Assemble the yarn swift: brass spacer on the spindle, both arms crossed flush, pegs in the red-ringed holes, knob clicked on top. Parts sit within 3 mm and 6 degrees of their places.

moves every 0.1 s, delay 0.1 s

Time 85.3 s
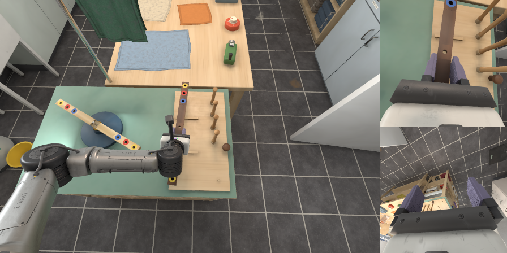C566 R650568200512599507476510403094e604517267 L482660317511564576599500486030e394618273 E502566

L446494501500507500500
L446494501500508500500
L446494502500508500500
L446494501500507500500
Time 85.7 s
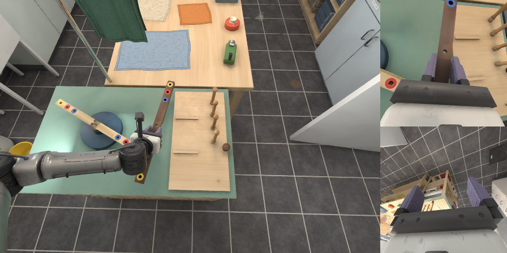C566 R650568200512599507476510403094e604517267 L460658317519564574597500475030e372606261 E502566

L446493501501507500500
L446493501501507500500
L446494501500507500500
L446494501500507500500
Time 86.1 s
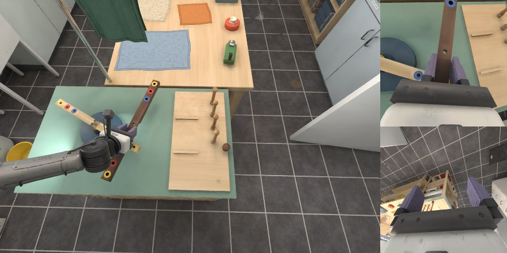C566 R650568199512599507476510403094e604517267 L437655317527564572594500465030e357592246 E502566

L446493501500507500500
L447494501500507500500
L449494502501507500500
L456499501501506500500
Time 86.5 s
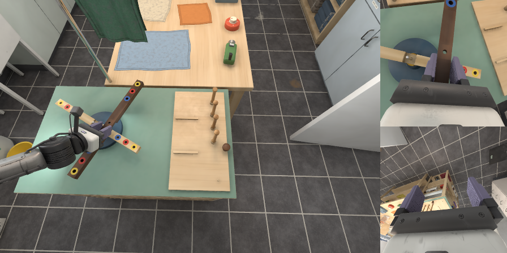C566 R650568200512599507476510403094e604517267 L415653318535564568589500455030e350581234 E502566

L466504501500504500500
L481506501500502500500
L491506501
L498505499
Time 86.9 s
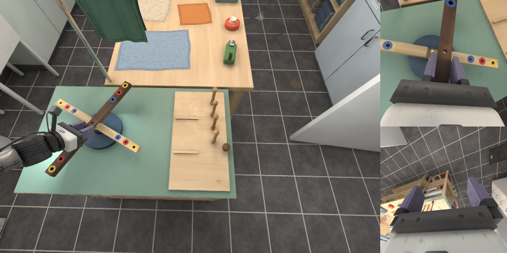C566 R650568200512599507476510403094e604517267 L403654318539564567587500450030e349578231 E502566

hold
hold
L500499501
hold
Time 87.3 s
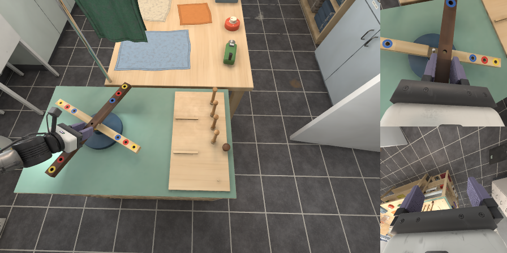C566 R650568200512599507476510403094e604517267 L402655318538564567587500450030e349578231 E502566

L500499500500501500500
hold
hold
L497502504
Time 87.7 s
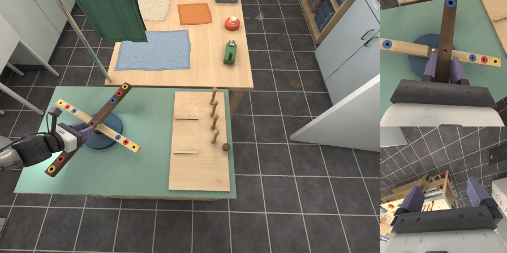C566 R650568200512599507476510403094e604517267 L402655318539564566586500450030e349578231 E502566

L493504509
L490507513
L489509513501501500500
L493510509
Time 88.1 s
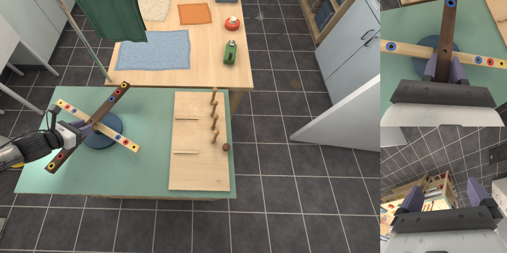C566 R650568200512599507476510403094e604517267 L399658323539564566586500449030e350579235 E502566

L496508504500500500500
L499508501
L500506500
hold
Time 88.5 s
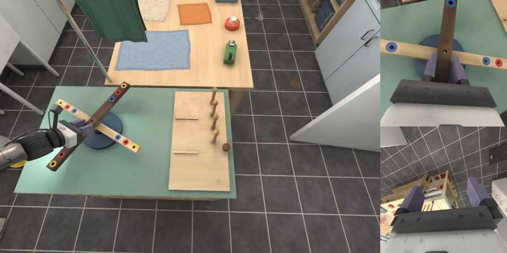C566 R650568200512599507476510403094e604517267 L398662324540564566586500449030e351581236 E502566

hold
hold
L500501500
L500503500
L500505500
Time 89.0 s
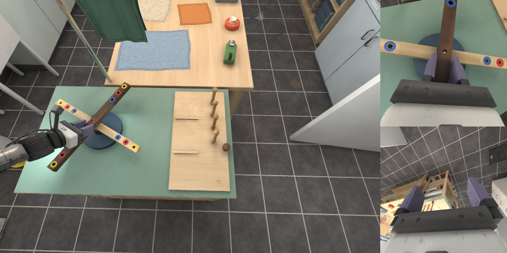C566 R650568200512599507476510403094e604517267 L398662323539564566586500449030e351582236 E502566

L499505501
L500506500
L500505500
L500506500
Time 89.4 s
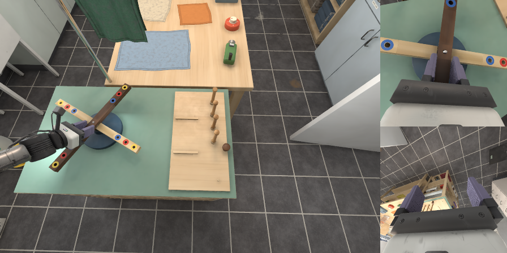C566 R650568200512599507476510403094e604517267 L398664324539564566586500449030e351583237 E502566

L500505500
L500506500
L500505500
hold
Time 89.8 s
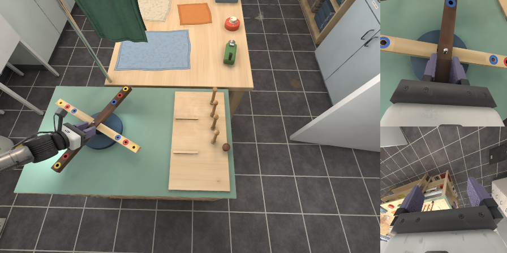C566 R650568199512599507476510403094e604517267 L398667324539564566586500449030e352585237 E502566

hold
L499500500500500500516
hold
hold
hold
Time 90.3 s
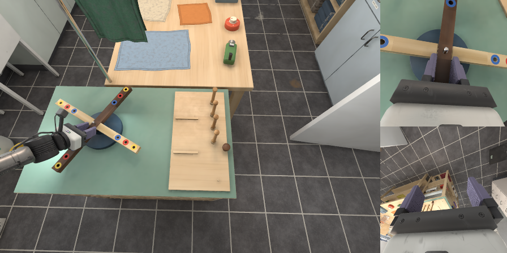C566 R650568200512599507476510403094e604517267 L398668324539564566586500449032e352586237 E502566

hold
hold
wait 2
L499496497
L496491493
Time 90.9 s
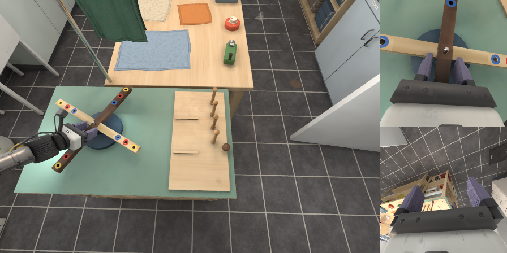C566 R650568200512599507476510403094e604517267 L398668323539564566586500449046e351585236 E502566

L494484487
L497480484500501500492
L514481486500502500500
L533485492501503499500
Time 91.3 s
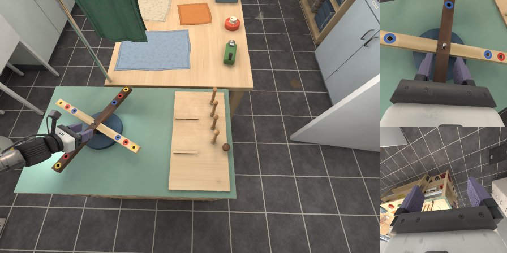C566 R650568199512599507476510403094e604517267 L397661318540564566586500448046e349579231 E502566

L548490495501504499500
L554492496501505499500
L558492497501505499500
L558492497501504499500
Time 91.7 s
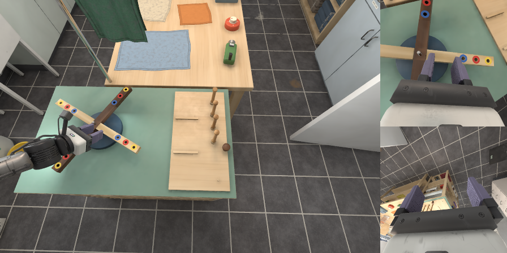C566 R650568200512599507476510403094e604517267 L417656316544563564582500443038e351584236 E502566

L557492497501504499500
L557492497501505499500
L557492497501505499500
L557492497501505499500
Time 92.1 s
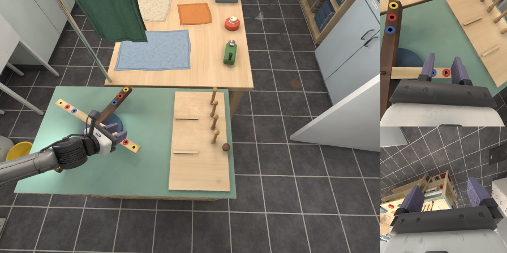C566 R650568200512599507476510403094e604517267 L441653314549561562578500438038e357592246 E502566

L557493497501505499500
L557492497501505499500
L557492497501505499500
L557492497501505499500
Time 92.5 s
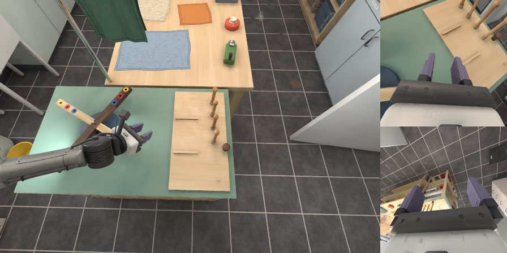C566 R650568200512599507476510403094e604517267 L465650313554560559574500433038e368600260 E502566

L557492496501505499500
L557492497501504499500
L557492497501504499500
L557492497501505499500
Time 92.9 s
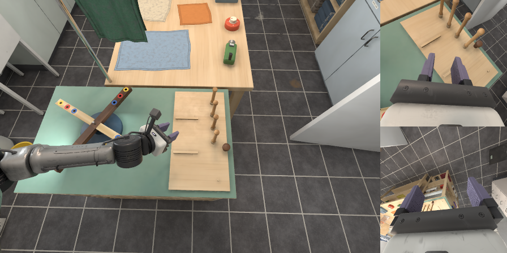C566 R650568200512599507476510403094e604517267 L489646312559558557569500428038e385607273 E502566

L556492497501505499500
L554493496501505499500
L547498497501504499500
L537503498
